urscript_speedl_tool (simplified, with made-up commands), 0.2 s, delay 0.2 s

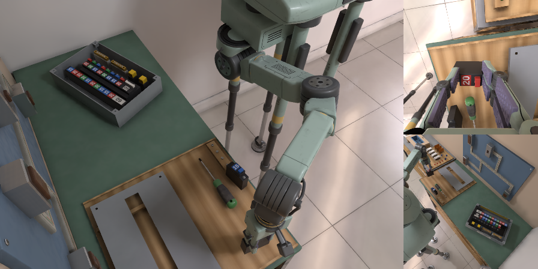R 134 798 279, 0 100 0, -92 0 -39, 39. Base. Camera 923, -1 80 60, 100 1 0

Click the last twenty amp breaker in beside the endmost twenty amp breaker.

speedl(in_tool([-0.209, 0.092, -0.078, 0.01, 0.00, 0.65]), a=5)
rq_move(191)
set_base([0.000, 0.000, 0.00])
